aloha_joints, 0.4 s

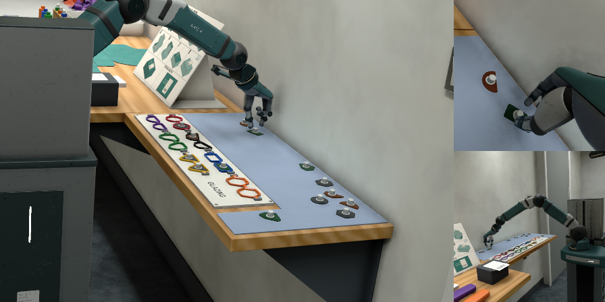R joints 75 42 77 22 0, 255 -676 31, 1 -3 -100, 26 -97 3, 12, tips 15 28 125, 16 66 125, 6 43 74. Torso joints 485. Base. Camera -1612 192 653, 87 -37 -33, -35 -93 11
[1.311, 0.729, 1.346, 0.387, -0.003, 0.12, 0.015, 0.028, 0.125, 0.016, 0.066, 0.125, 0.006, 0.043, 0.074, 0.485, 0.000, 0.000, 0.000]

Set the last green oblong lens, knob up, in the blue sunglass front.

[1.310, 0.745, 1.354, 0.360, -0.001, 0.12, 0.015, 0.028, 0.125, 0.015, 0.066, 0.125, 0.006, 0.043, 0.074, 0.485, 0.000, 0.000, 0.000]
